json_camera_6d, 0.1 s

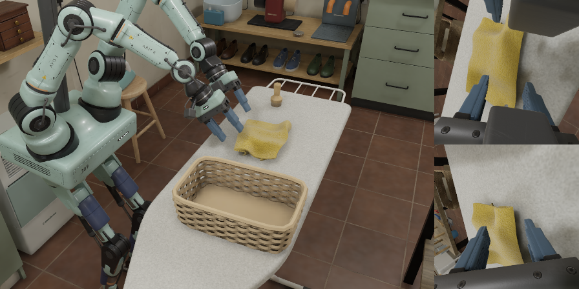R 39 -37 1230, 60 74 30, -76 40 52, 55. L 67 -100 1315, 49 87 4, -75 40 52, 55. Camera 1632, -2 -82 -58
{"right": {"position": [0.039, -0.037, 1.230], "rotation": [-0.265, 0.534, -0.803, -0.756, 0.401, 0.516], "gripper": 0.055}, "left": {"position": [0.067, -0.100, 1.315], "rotation": [-0.438, 0.283, -0.853, -0.752, 0.404, 0.520], "gripper": 0.055}}

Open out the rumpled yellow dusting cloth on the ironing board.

{"right": {"position": [0.041, -0.033, 1.232], "rotation": [-0.266, 0.535, -0.802, -0.756, 0.400, 0.517], "gripper": 0.055}, "left": {"position": [0.069, -0.097, 1.317], "rotation": [-0.437, 0.285, -0.853, -0.753, 0.403, 0.520], "gripper": 0.055}}
